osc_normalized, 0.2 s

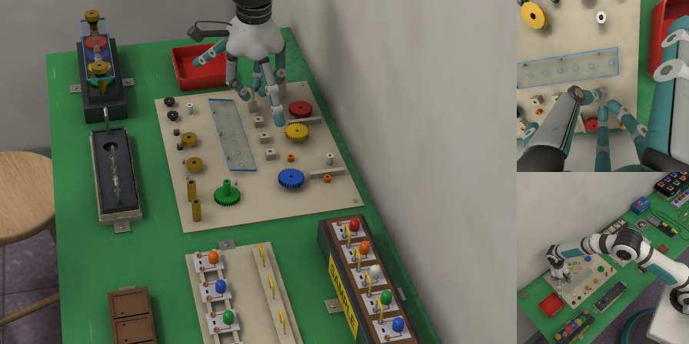R 701 88 46, 0 0 -100, 99 14 0, 16, tips 0 -16 147, 113 -37 129, 9 13 146, -10 13 147, -113 -37 129. Base. Camera 64 -922 904, 41 63 -66, 85 -53 1

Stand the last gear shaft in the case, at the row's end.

[0.000, 0.000, 0.000, 0.000, 0.000, 0.000, 0.90, 0.000, 0.036, -0.006, 0.000, 0.000, 0.000, -0.016, -0.022, 0.000, 0.017, -0.025, -0.003, 0.000, 0.000, 0.000, 0.000, 0.000, 0.000]
